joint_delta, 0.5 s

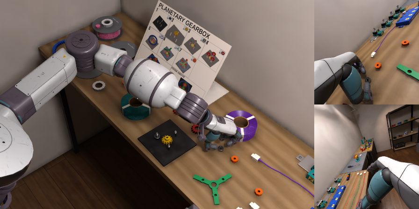R joints 21 104 34 138 -127 90 -27, 647 -413 274, 77 14 -62, 16 -99 -2, 119, tips 21 -14 152, 30 130 154, 6 130 155. L joints 132 36 -101 96 61 -60 62, 879 72 15, 3 -1 -100, -99 14 -3, 19, tips 24 -31 134, 25 -86 135, 9 -54 93. Torso joints 291. Base. Camera 318 -625 1143, 27 63 -72, 92 -39 0

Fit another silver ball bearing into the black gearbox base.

L492500499502490502506501t500500500m500500500 B500500500
